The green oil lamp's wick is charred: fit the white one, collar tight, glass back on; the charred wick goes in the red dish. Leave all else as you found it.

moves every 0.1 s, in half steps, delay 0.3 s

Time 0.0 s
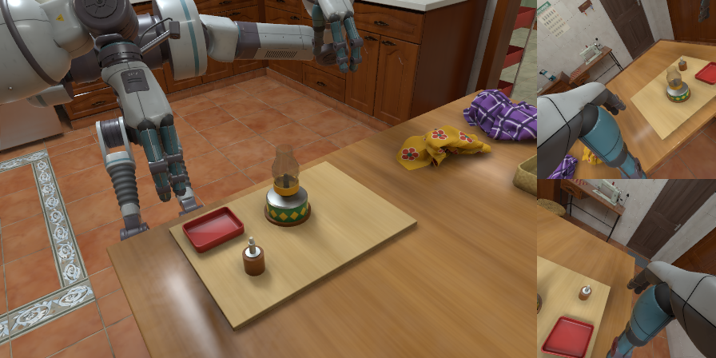C534 R453585390501600500538499407119t521486652i530630654m506630655e332554388 L535576484500600501462499592119t521514652i530370654m506370654e548598588

hold
B500502500
B500508500
B500515500
B500523500
B500529500
B500533500
B500535500
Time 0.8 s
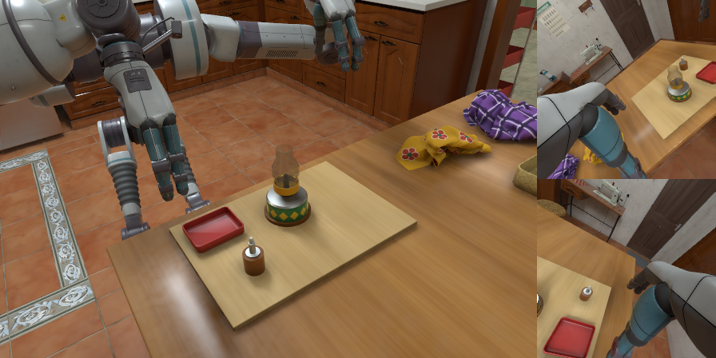C534 R454585391501600500537499407119t521486652i530630654m506630655e334554389 L536576484500600501462499592119t521514652i530370654m506370654e551598589

B500535500
B500533500
B500529500
B500524500
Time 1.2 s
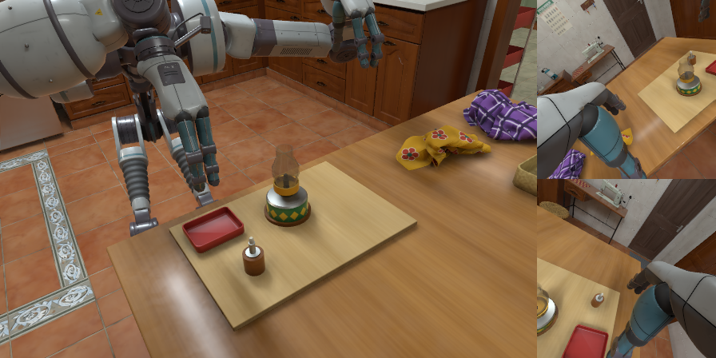C534 R467585396501600500538499407119t521486652i530630654m506630655e346554394 L549576490500600501462499592119t521514652i530370654m506370654e563598594

B500517500
B500509500
hold
hold
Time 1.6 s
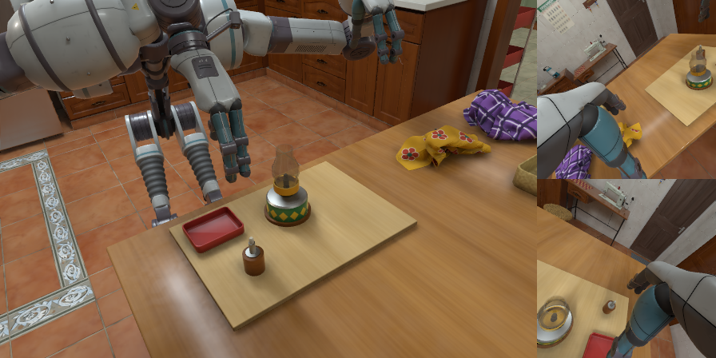C534 R478585400501600499538499407119t521486652i530630654m506630655e357554398 L560576494499600501462499592119t521514652i530370654m506370654e574598598

hold
hold
hold
hold
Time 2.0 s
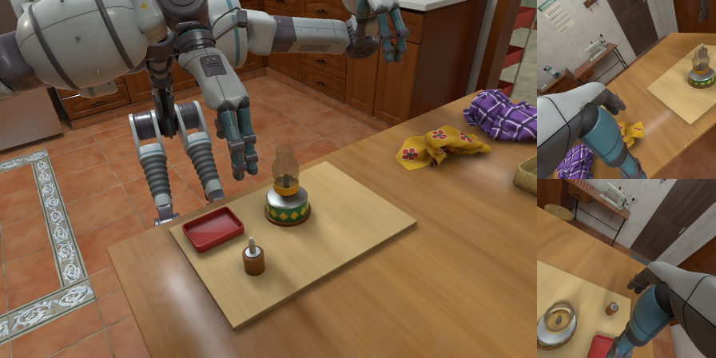C534 R480585402501600499538499407119t521486652i530630654m506630655e359554399 L562576495499600501462499592119t521514652i530370654m506370654e576598599

R500498498
R502496496498496498500
R509492495494492497500
R513488493491488495500
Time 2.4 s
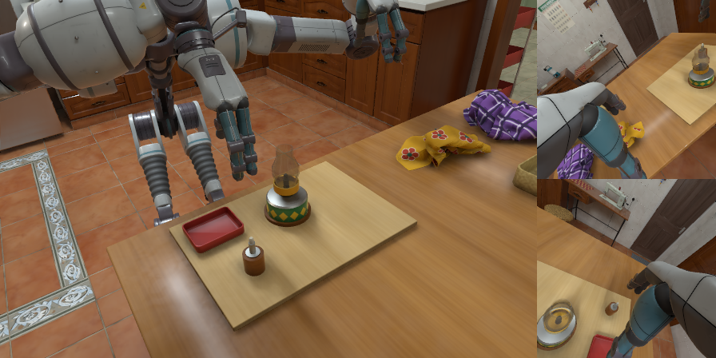C534 R480585402501600500538499407119t521486652i530630654m506630655e359554399 L562576495500600501462499592119t521514652i530370654m506370654e576598599

R517482492487484494500
R519476490483480492500
R523470489479476492500
R526464487477474491500
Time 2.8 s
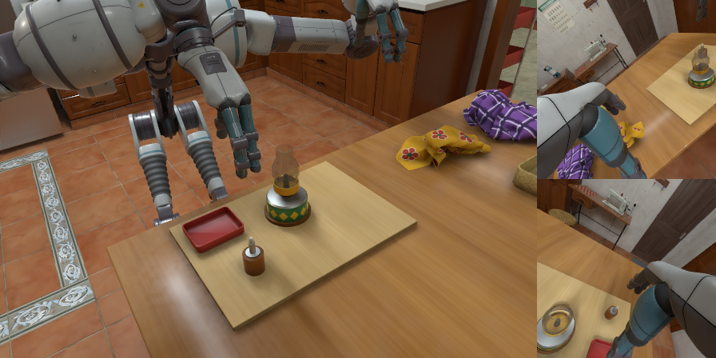C534 R481584401502600497541497409119t521486652i530630654m506630655e359554399 L562576495500600501462499592119t521514652i530370654m506370654e576598599

R528458487471470491500
R530450487465468490500e486510500
R532442488461464489500
R533436492455462491500
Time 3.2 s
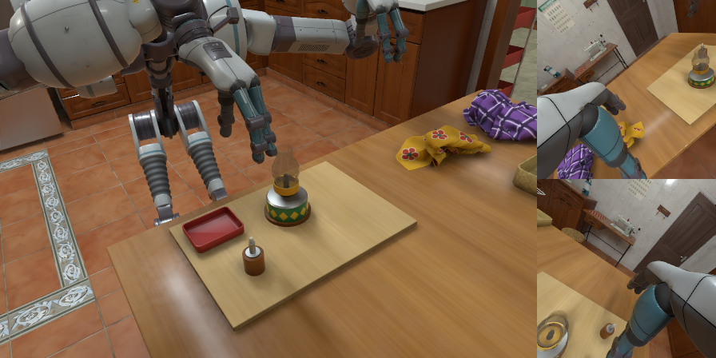C534 R487578398509598483555481419119t521486652i530630654m506630655e357553399 L562576495500600501462499592119t521514652i530370654m506370654e576598599

R535432496449462492500
R536430500444462496500
R538432506442462499500e483482504
R539436513439460501500e485470508
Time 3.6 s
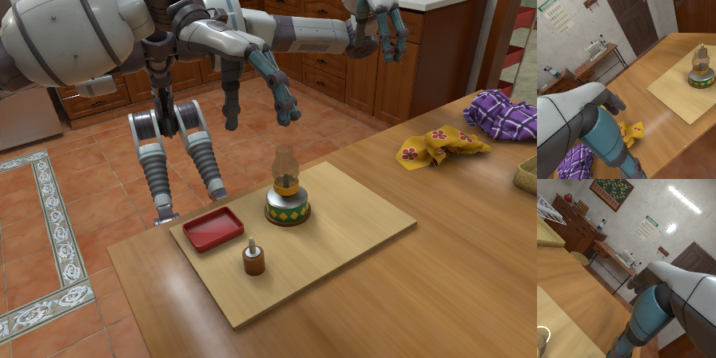C534 R493568395520591465569461438119t521486652i530630654m506630655e354554400 L562576495500600501462499592119t521514652i530370654m506370654e576598599

R540444519437462503500e489466509
R540454521435462505500e487462511
R538466522435462507500e484456512
R530488520439464509500e478452516
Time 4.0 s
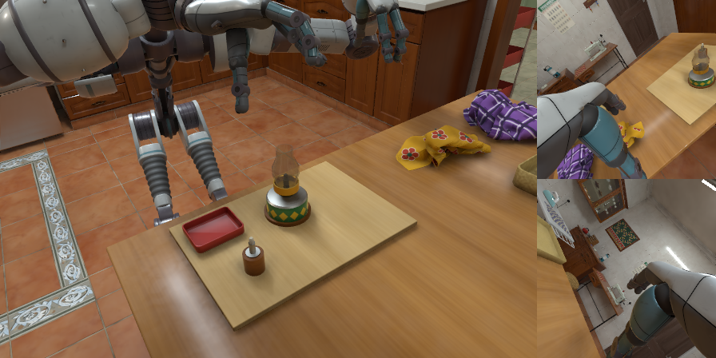C534 R502551395536568437580443484119t521486652i530630654m506630654e352550401 L562576495500600501462499592119t521514652i530370654m506370654e576598599

R522504519443464509500e476448519
R512528518444462514500e469454521
R502544516445462520500e467452522
R490558517442460528500e467454524
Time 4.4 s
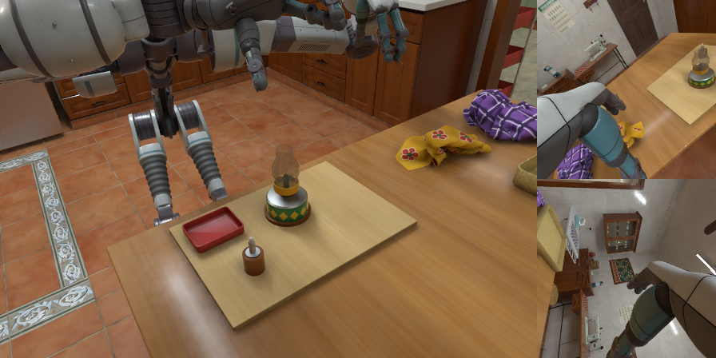C534 R510543399552538423581450529119t521486652i530630654m506630654e349541403 L562576495500600501462499592119t521514652i530370654m506370654e576598599

R486558520434458531500e469458523
R489548527420454529500
R500528536409452522500
R507512541406452513500
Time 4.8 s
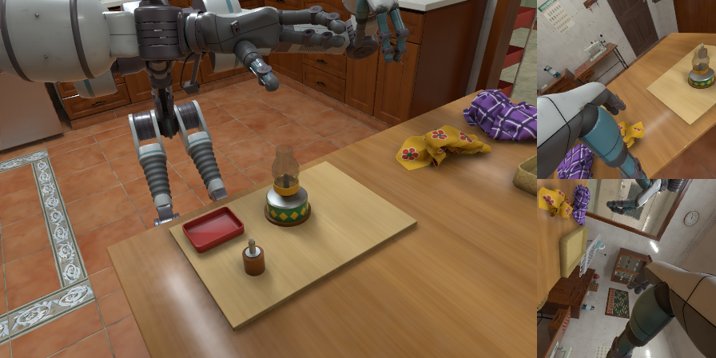C534 R512549403568515428573479565119t521486652i530630654m506630654e343532407 L562576495500600501462499592119t521514652i530370654m506370654e576598599

R509502541405456505500
R507500541407458501500
R504502539407458499500e505530489
R500508536408458497500e503526490
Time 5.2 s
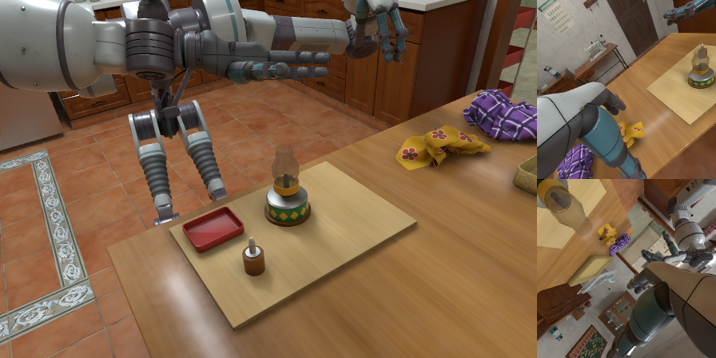C534 R512554411587489452548536580119t521486652i530630654m506630654e340531408 L562576495500600501462499592119t521514652i530370654m506370654e576598599

R496516534410458498500e503528490
R493524529412460498500
R490530521414460498500
R486534516414460498500
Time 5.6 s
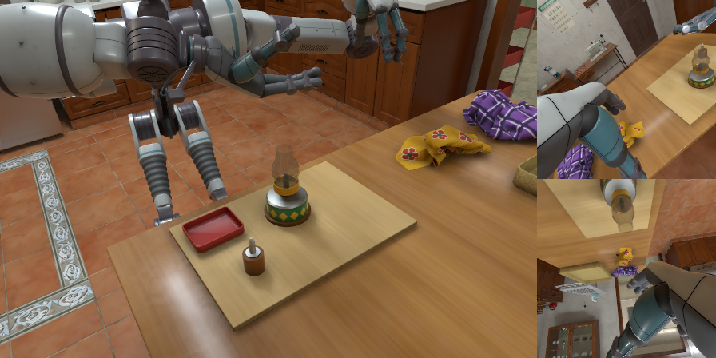C534 R513554419595471489530577557119t521486652i530630654m506630654e341537406 L562576495500600501462499592119t521514652i530370654m506370654e576598599

R482538512413460500500
R479542510415460504500
R477544505414460508500
R474544499414460512500
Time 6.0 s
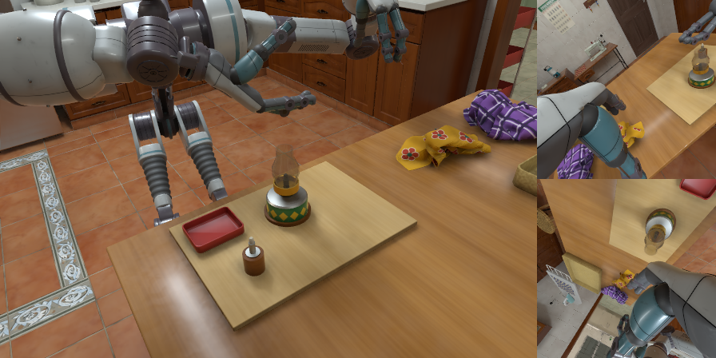C534 R510561427590480539522598501119t521486652i530630654m506630654e342543404 L562576495500600501462499592119t521514652i530370654m506370654e576598599

R471542491416460516500
R466536482417460521500
R463532474419462523500
R462526465425464525500
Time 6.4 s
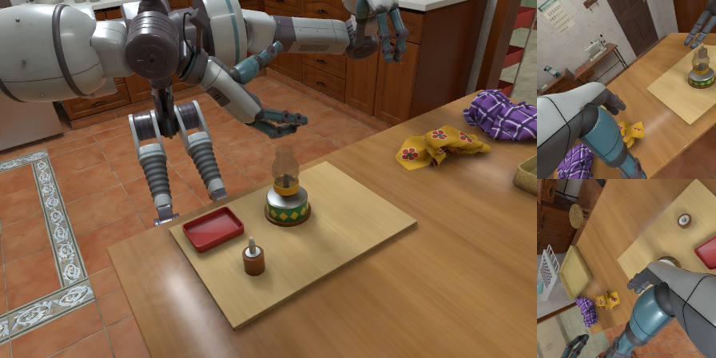C534 R506570429577510563524587456119t521486652i530630654m506630654e342541404 L562576495500600501462499592119t521514652i530370654m506370654e576598599

R460518459430468528500
R461510453434472529500
R463504451440474527500
R465498454447476526500
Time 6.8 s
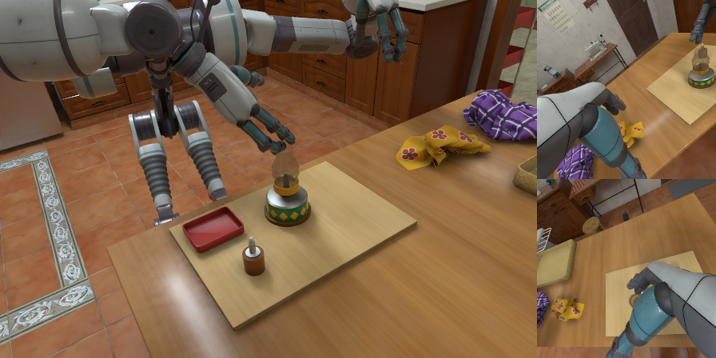C534 R496580424551562560533550420119t521486652i530630654m506630654e344533407 L562576495500600501462499592119t521514652i530370654m506370654e576598599

R465494456453480525500
R467490458457482523500
R470488460463486524500e505474511
R474486465467488520500
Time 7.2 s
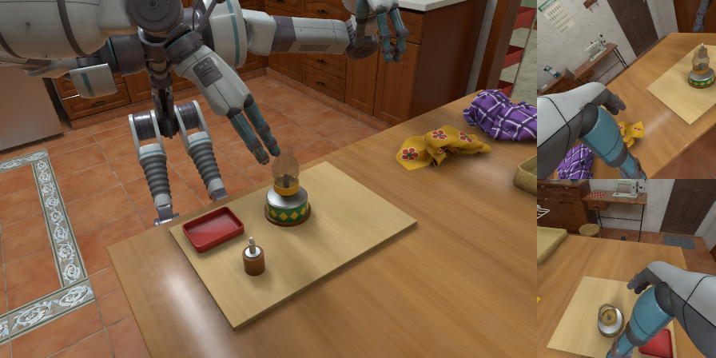C534 R488582413527590534542521412119t521486652i530630654m506630654e345524410 L562576495500600501462499592119t521514652i530370654m506370654e576598599

R479486471474490517500
R482488478478492514500
R488490482484496512500
R491492487489498509500
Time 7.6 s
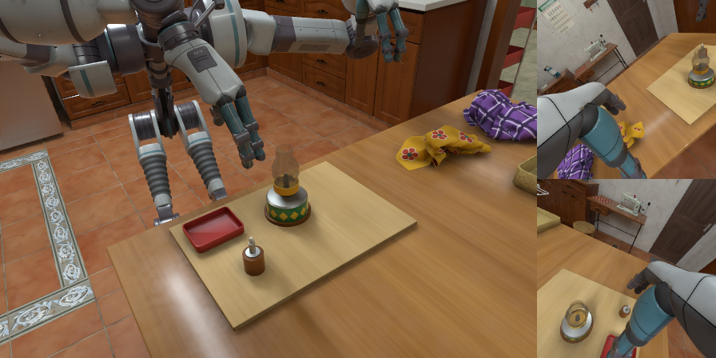C534 R481580404510599511550504413119t521486652i530630654m506630654e346519413 L562576495500600501462499592119t521514652i530370654m506370654e576598599

R495496493493498505500
hold
hold
hold
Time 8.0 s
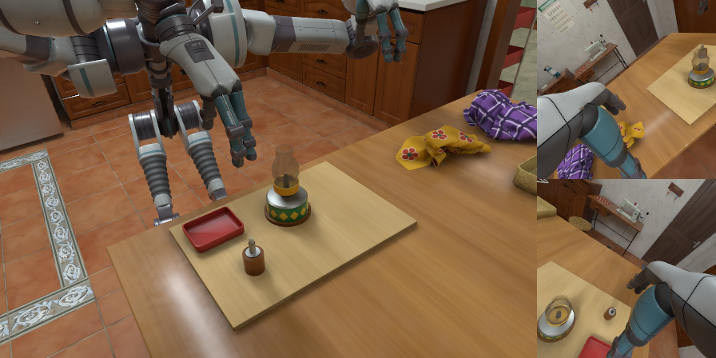C534 R477578399502600499553498415119t521486652i530630654m506630654e347515414 L562576495500600501462499592119t521514652i530370654m506370654e576598599

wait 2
L498500496
L497502490498500502500
L494504479496500504500
L491506471496500504500
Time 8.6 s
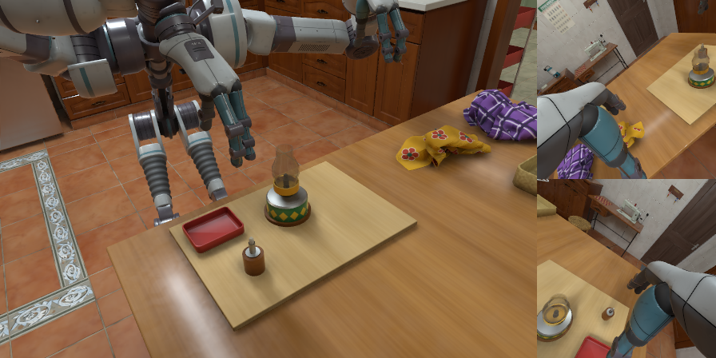C534 R477578399501600498554498416119t521486652i530630654m506630654e346515415 L562576495500600501462499592119t521514652i530370654m506370654e576598599

L488508462493502505500e505496493
L485510452491502507500e506498487
L482514446489500509500e506500487
L479516439489500509500e506490487
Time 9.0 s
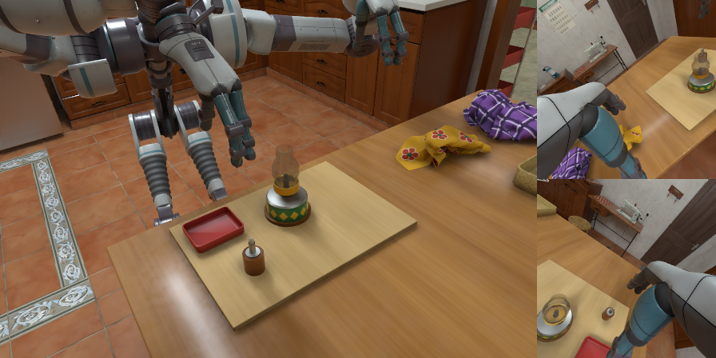C534 R477578399501600498554498416119t521486652i530630654m506630654e346515415 L561577490498600498462501593119t521514652i530370654m506370654e576597599

L473520434488500513500e506488485
L470518428486500515500e508488487
L468524426484500516500e506490485
L466526426484500516500e506490485
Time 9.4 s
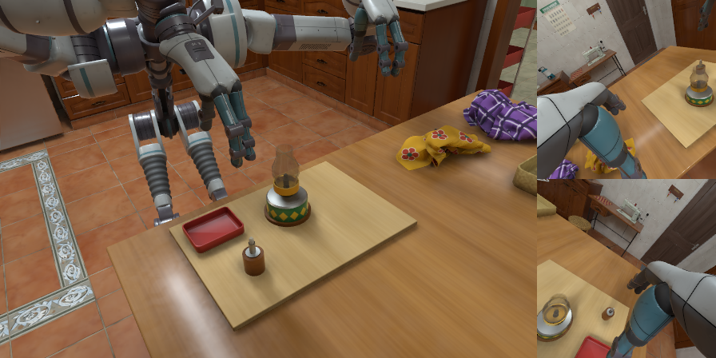C534 R477578399501600498554498416119t521486652i530630654m506630654e346515415 L557580479492599492462504593119t521514652i530370654m506370654e578595596

L464528427484500518500e506492487
L462532429484500520500e505494491
L462536431483500522500e504492486
L463534435485498524500e505492491
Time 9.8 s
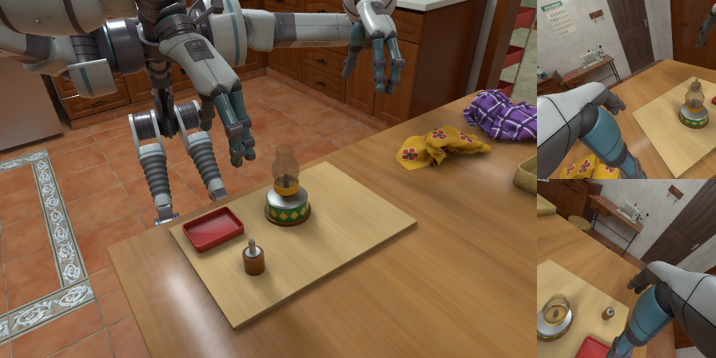C534 R477578399501600498554498416119t521486652i530630654m506630654e346515415 L551584465482597484462508592119t521514652i530370654m506370654e579591594

L463536439485498524500e505492493
L464540445485498526500e501492490
L466540450487498527500e503492492
L469540456487496527500e502490496
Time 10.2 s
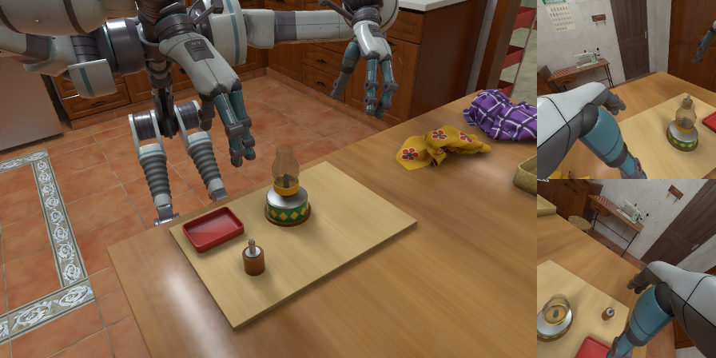C534 R477578399501600498554498416119t521486652i530630654m506630654e346515415 L542591450467591474460511591119t521514652i530370654m506370654e581586592

L472540463489496527500e502486498
L475540471489496527500e500478502
L480538478491494527500e501474508
L484538486491494527500e499474510
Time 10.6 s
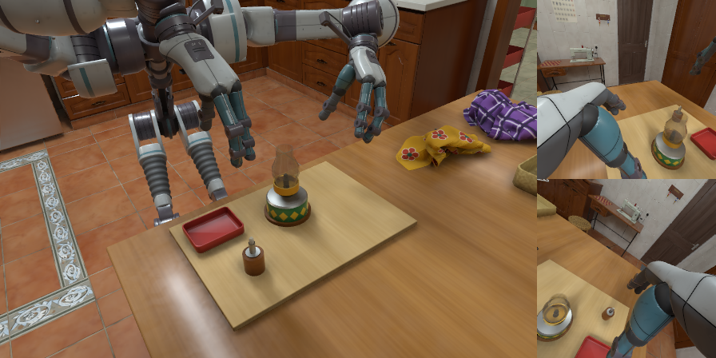C534 R477578399501600498554498416119t521486652i530630654m506630654e346515415 L534599440452581466456511589119t521514652i530370654m506370654e581583590

L487534490491494525500e499476512
L489534495493496523500e499480508
L492530497493496523500
L496526500493496521500
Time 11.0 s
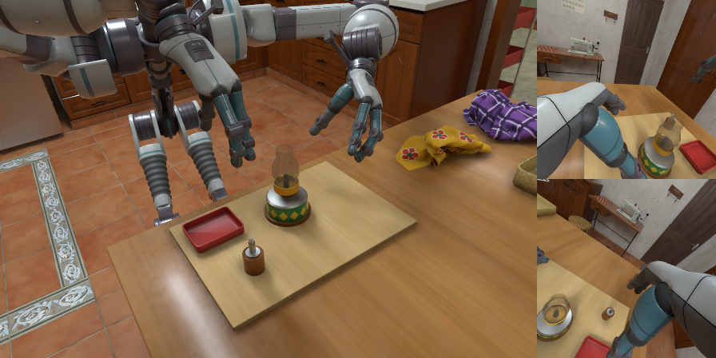C534 R477578399501600498554498416119t521486652i530630654m506630654e346515415 L530606435439569460452508587119t521514652i530370654m506370654e581579591

L496526504496496520500
L497520506496496516500
L499516506496496514500
L499514506497498512500
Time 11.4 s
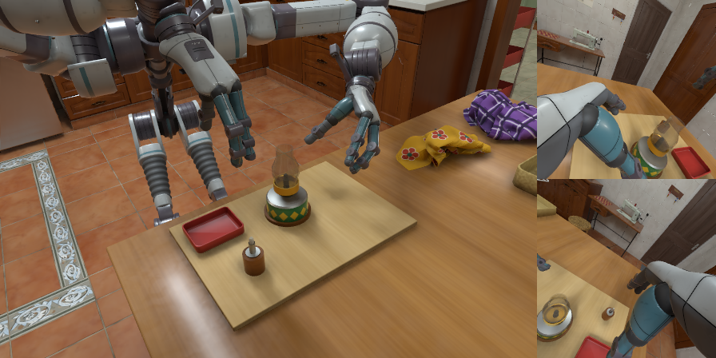C534 R477578399501600498554498416119t521486652i530630654m506630654e346515415 L528611435431557455448504585119t521514652i530370654m506370654e581576592

L500512504499498510500
L502508502499498506500
L500504502500500504500
hold
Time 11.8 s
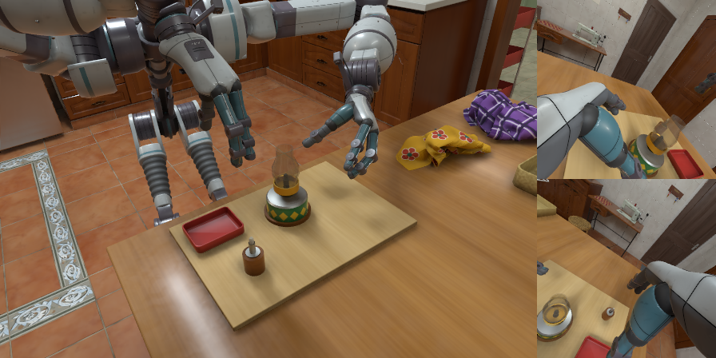C534 R477578399501600498554498416119t521486652i530630654m506630654e346515415 L527614436427549453446501584119t521514652i530370654m506370654e581574594

L500500500
hold
hold
hold
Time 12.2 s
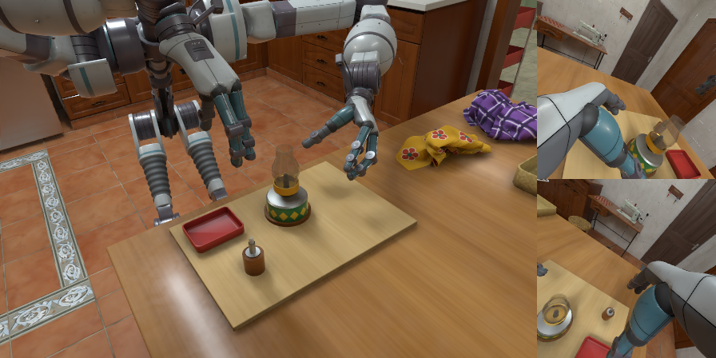C534 R477578399501600498554498416119t521486652i530630654m506630654e346515415 L527615436426547452446500584119t521514652i530370654m506370654e581573594

hold
hold
L498500500
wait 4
Ri501500500
Ri502500500m502500500
Ri503500500m503500500
Ri503500500
hold
hold
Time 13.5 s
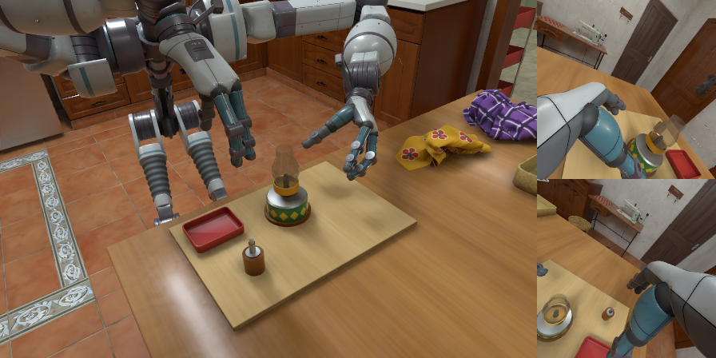C534 R477578399501600498554498416119t521486652i531629654m506630654e346515415 L527615436426547452446500584119t521514652i530370654m506370654e581574594

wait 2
R513506510t500503501i500494501m500497500e512518487 L483514490t500497501i500503501m500503500
R527514523t500506501i500491501m500493500e529534475 L466528480t500496501i500505501m500505500
R546526536t500509501i500489500m500490500e550550466 L449542468t500496501m500505500
R559530545t500511501i500489500m500489500e564538471 L446546462t500496501i500505500m500505500
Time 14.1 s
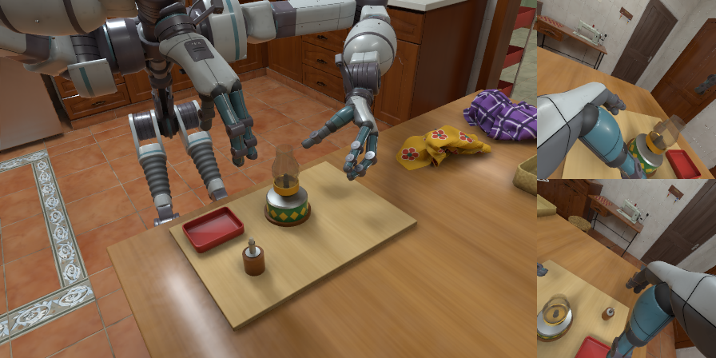C534 R477578399501600498554498416119t521486652i534629654m509630654e346515415 L527615436426547452446500584119t521514652i530370654m506370654e581574594

R566534556t500511500i500490500m500489500 L446544464t500497501i500501500m500501500
R568532560500500498500t500511500i500489500m500489500 L451534470t500491502i500504501m500502500
R566532558t500511500i500489500m500489500 L455528475t500499500i500501500
R560530551t500511500i500489500m500489500 L457526475t500495501i500505501m500503500
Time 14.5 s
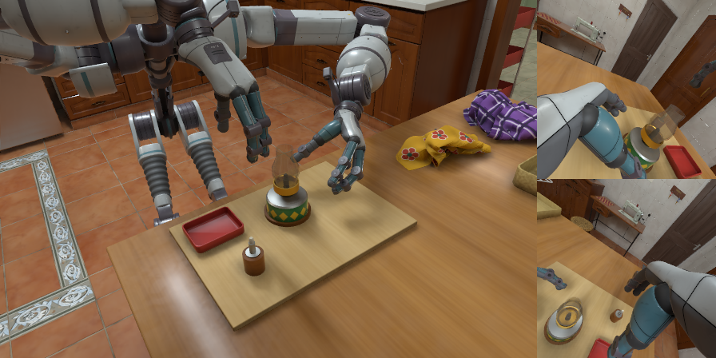C534 R485582405501600498553498416103t522496653i534617654m509621654e355523409 L518622430426547452446500584113t522509653i530376655m506375654e581591587

R550524540t500511500i500495500m500489500e562496503 L461526473t500491501i500508501m500505500
R535518528t500510500i500495500m501490500 L465524476t500502499i500498499m500501500
R518508516t500502500i500496500m501495500 L478514485t500502499i500499499m500501500
Rt500502500m500496500 Lt500508498i500494499m500498500
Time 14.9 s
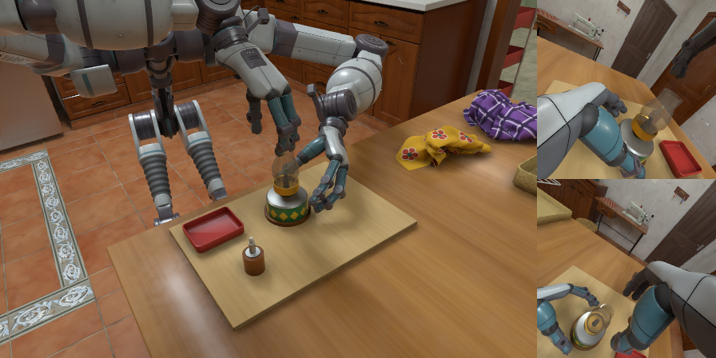C534 R498588417502600498553497415076t522509653i533603655m509607654e372523408 L509628424426547452446500584106t522505654i530380655m506377654e578610579

Rt500499500i500499500m500499500
Rt500505500i500498500m500497500 Lt500500499i500501500m500502500
Rt499500500i500499500m500499500 Lt500495500i500504500m500505500
Rt500501500 Li500504500
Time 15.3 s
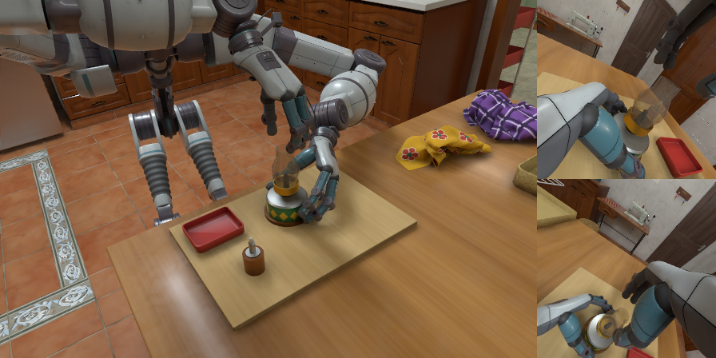C534 R503591420502600498553497415061t522516653i533598655m509598655e378523409 L504631421426547452446500584104t521504654i530380655m506379654e576619575

Rt500501500m500501500 Lt500494500i500504500m500505500
Lt500495500i500504500m500505500
Lt500495500i500504500m500505500
Lt500495500i500504500m500505500
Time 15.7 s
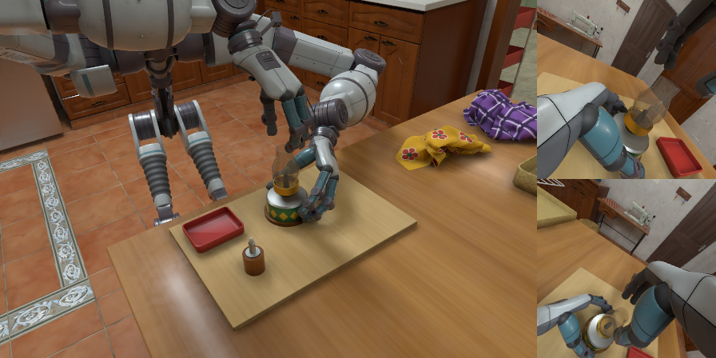C534 R503591421502600498553497415058t521518653i533597655m509596654e378523409 L504631421426547452446500584099t522502653i530382655m506383654e576619575

Lt500495500i500504500m500505500
Lt500495500i500504500m500501500
Lt500497500i500501500m500501500
Lt500490501i500505501m500503500
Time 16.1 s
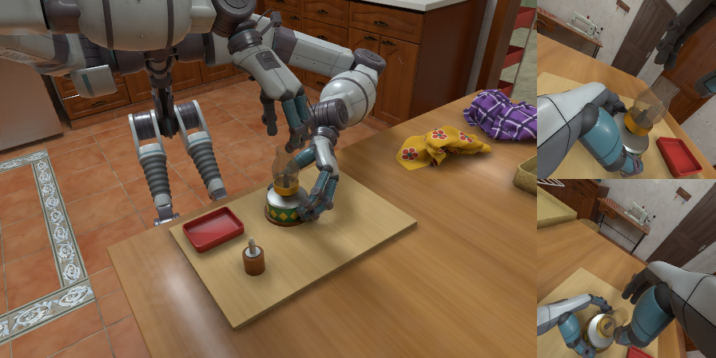C534 R503591421502600498553497415057t522519653i533597655m509597654e377523409 L504631421426547452446500584089t522496653i530387655m506388654e576619575

Lt500484500i500509500m500506499
Lt500482500i500511501m500507500
Li500511500m500508499
Lt501482499i500511500
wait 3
R500516498t500504500i500496500m500496500
R500530496t500505500i500495500m500495500
R501538494t500505500i500495500m500495500
R501534494t500502500i500499500m500499500
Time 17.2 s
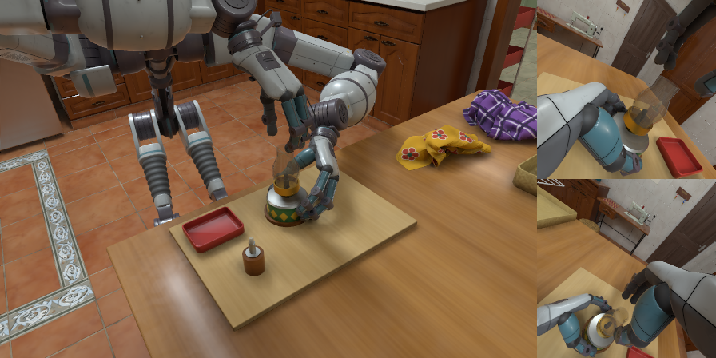C534 R503591420502600498553497415057t522519653i533596655m509597654e377523409 L504631421426547452446500584084t522493653i530389655m506389654e576619575

R498522496t500506499i500497499m500498499
Rt500501500i500499500m500499500
Rt500503500i500498500m500498500
Rt499500500i500500501m500500501
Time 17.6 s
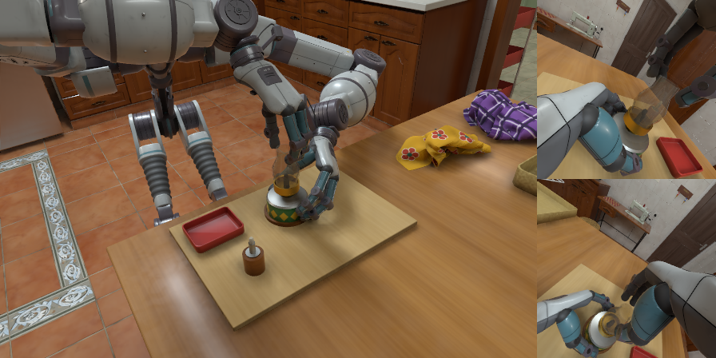C534 R503598419502600498553497416047t522524654i533592655m509592654e378526407 L504631421426547452446500584084t522493653i530389655m506389654e576619575

Rt500504500i500497500m500496500
Rt500504500i500495500m500495500
Rt500504500i500494500m500495500
Rt500504500i500495500m500495500
Rt500504500i500495500m500495500
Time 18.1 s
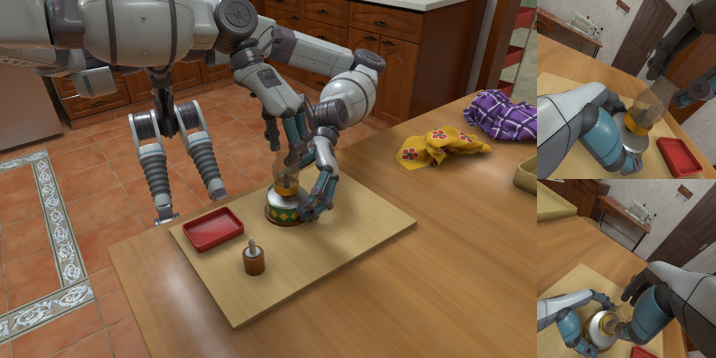C534 R503598419502600498553497416041t522528653i533589655m509589655e378527407 L504631421426547452446500584084t522493653i530389655m506389654e576619575

Rt500504500i500494500m500495500
Rt500499500i500499500m500495500
Rm500495500
Rt500505499i500497499m500499499
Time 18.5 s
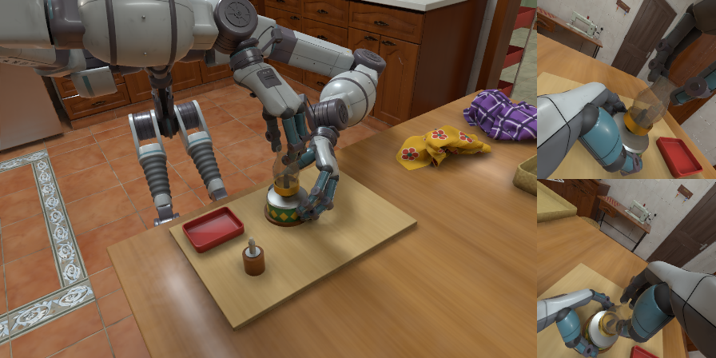C534 R503598419502600498553497416031t522532653i534583655m509583655e378527407 L504631421426547452446500584084t522493653i530389655m506389654e576619575

Rt501511498i500494499m500499499
Rt500510498i500495499
Rt501509498i499495499m500497499
hold
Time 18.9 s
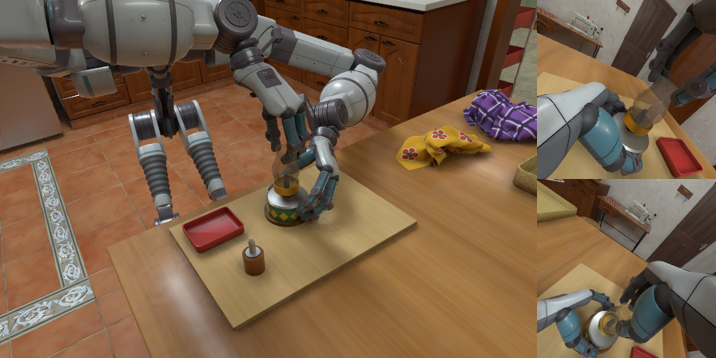C534 R503598419502600498553497415030t522531653i534582655m509580655e378527407 L504631421426547452446500584084t522493653i530389655m506389654e576619575

hold
R500484500i499494499
R500466500500502500500 L500502500
R502444500500508500500e502468514
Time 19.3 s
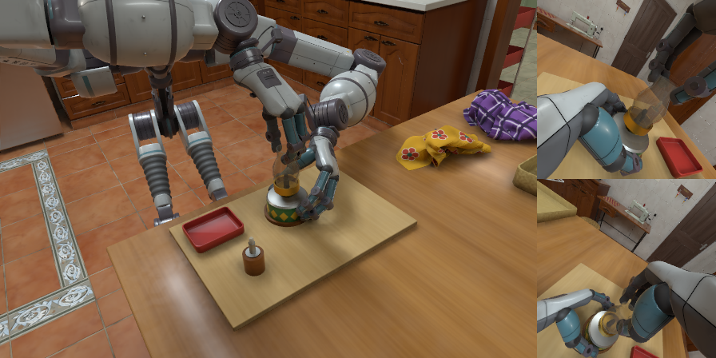C534 R503598419502600498553497415028t521533653i534582655m509581654e378527407 L504631421426547452446500584084t522493653i530389655m506389654e576619575

R504438498500518500500e514456522 L500504502
R514442487500538502500t501510498i499493498e540472517
R526456471500556502500t502511498m500496499e571498510
R542480452502572502500t502512497m500496498
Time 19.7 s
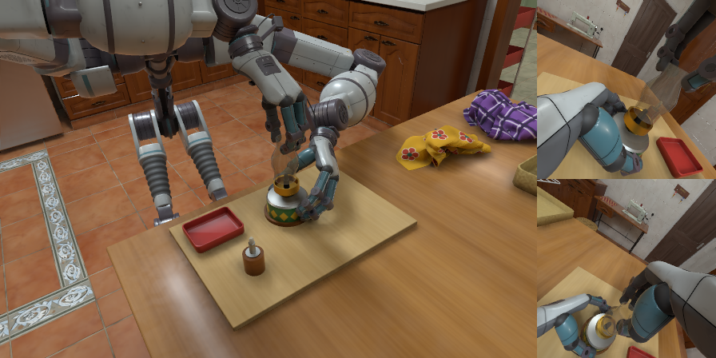C534 R503591419502600498550497414028t521533653i534582655m509581654e378524408 L504631421426547452446500584084t522493653i530389655m506389654e576619575

R551500441500580502500i499493498 Lt499483500
R556508438498582502500
R556510436498584502500i499492498
R554512434498584502500 L500502500
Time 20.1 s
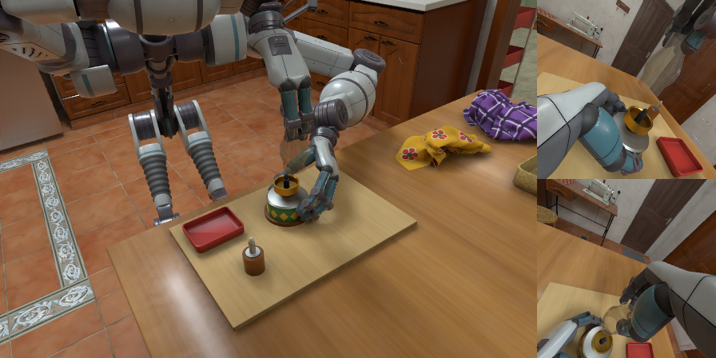C534 R508583412501600499512499401027t521533653i534582655m509580654e390521411 L504631421426547452446501584084t523493653i530388654m506388654e576619575

R554518436498584502500e627560533
R549534441498582502500e625578533
R540556450498584502500e621562548
R526572467498584502500e611532563
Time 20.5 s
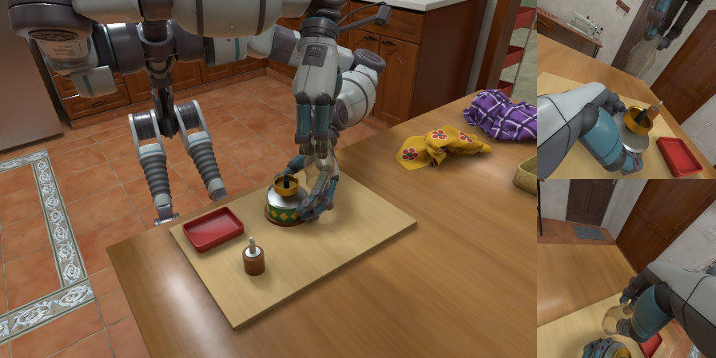C534 R519585400500600499456499410027t521533653i534582655m509580654e414524418 L504631421426547452446500584084t522493653i530389654m506388654e576619575

R516578484498582502500e601522570
R507582493498572502500e582532558
R502580496498560502500e561542543
R500566498498540502500e537542524
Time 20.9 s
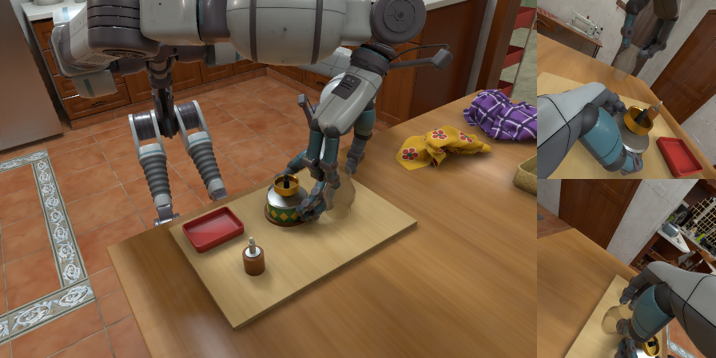C534 R526594392499600500417499444027t522533653i534582655m509580654e438535427 L504631421426547452446500584084t522493653i530389654m506389654e576619575

R500550500498524500500
R500534500
R498526500
R500514500
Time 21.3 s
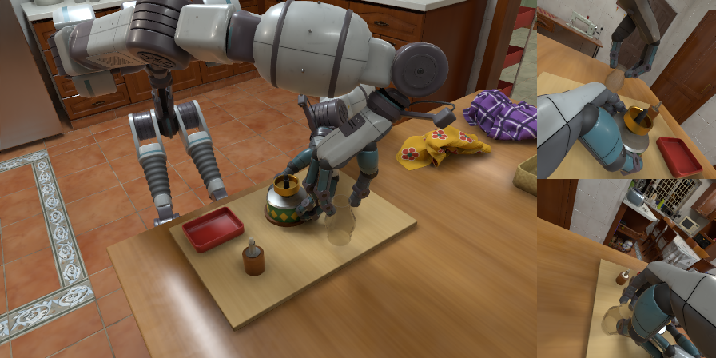C534 R527611391498600499401498485027t521533653i534582655m509580654e452543436 L504631421426547452446500584084t522493653i530389654m506389654e576619575

hold
hold
hold
R500500500
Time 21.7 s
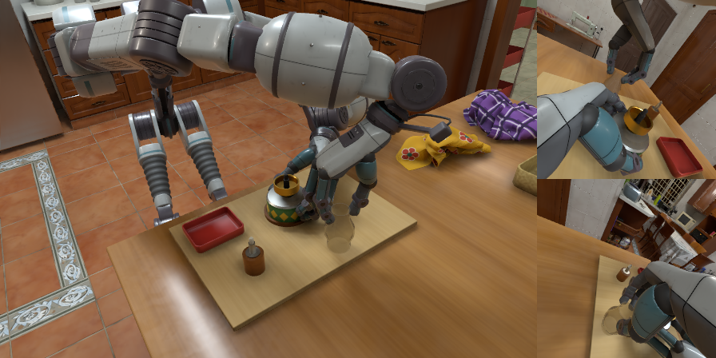C534 R527615391498600499401498488027t521533653i534582655m509580654e452546436 L504631421426547452446500584084t522493653i530389654m506388654e576619575

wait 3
R500500500
hold
hold
Rt503512498
Rt503511498
Rt501505499i499496499m500499500
R498504498t499500500i500501500m500501500
Rt499500500
